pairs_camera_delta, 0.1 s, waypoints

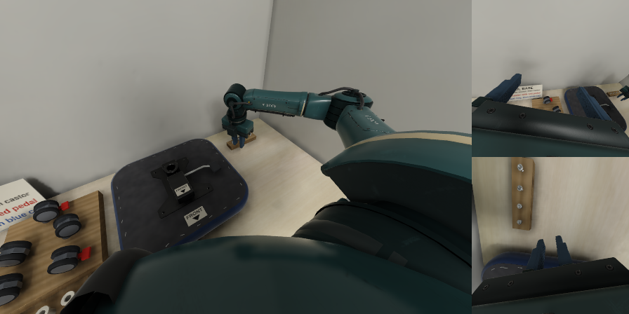R 11 -57 650, 6 62 78, 82 41 -39, 22. L -529 -7 12, -28 -35 89, 96 -15 25, 110. Base. Head -34 46. Camera 519, 0 -69 -72

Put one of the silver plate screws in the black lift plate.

R: position x=-13 y=-19 z=+31 rotation rx=+0.0 ry=-3.7 rz=-3.8 | L: position x=+0 y=+0 z=+0 | base forward=+0 left=+0 turn_left=+0.0 | head pan=+0.2 tilt=+0.0
